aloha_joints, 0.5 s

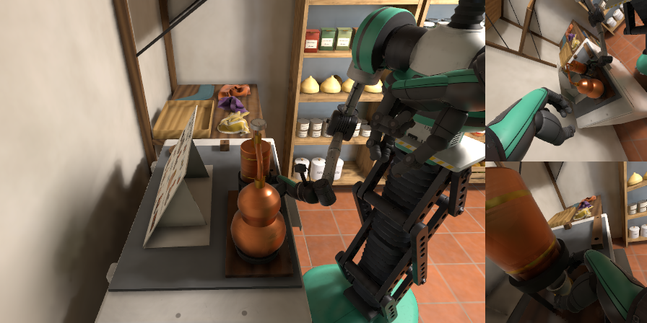R joints 6 11 -41 87 129 104 -5, 420 -227 915, 77 -39 -51, -47 -88 -2, 52, tips 14 13 125, 24 81 126, 6 80 126, -10 43 56, -22 42 51. L joints 75 49 -38 85 104 -95 -73, 509 224 1338, 42 -10 -90, 22 98 -1, 22, tips 15 -28 124, 24 -65 125, 7 -65 125, -10 -40 66, -21 -39 60. Torso joints 426. Base. Camera 853 426 1564, -41 -73 -55, -87 49 0
[1.313, 0.853, -0.660, 1.483, 1.820, -1.655, -1.280, 0.22, 0.015, -0.028, 0.124, 0.024, -0.065, 0.125, 0.007, -0.065, 0.125, -0.010, -0.040, 0.066, -0.021, -0.039, 0.060, 0.097, 0.187, -0.719, 1.521, 2.247, 1.818, -0.093, 0.54, 0.014, 0.013, 0.125, 0.024, 0.081, 0.126, 0.006, 0.080, 0.126, -0.010, 0.043, 0.056, -0.022, 0.042, 0.051, 0.426, 0.000, 0.000, 0.000]

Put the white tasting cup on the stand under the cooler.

[1.314, 0.854, -0.660, 1.484, 1.821, -1.656, -1.279, 0.22, 0.015, -0.028, 0.124, 0.024, -0.065, 0.125, 0.007, -0.065, 0.125, -0.010, -0.040, 0.065, -0.021, -0.039, 0.059, -0.036, 0.192, -0.805, 1.742, 2.139, 1.976, -0.130, 0.65, 0.015, 0.009, 0.125, 0.024, 0.086, 0.126, 0.006, 0.086, 0.126, -0.010, 0.039, 0.063, -0.020, 0.038, 0.058, 0.426, 0.000, 0.000, 0.000]
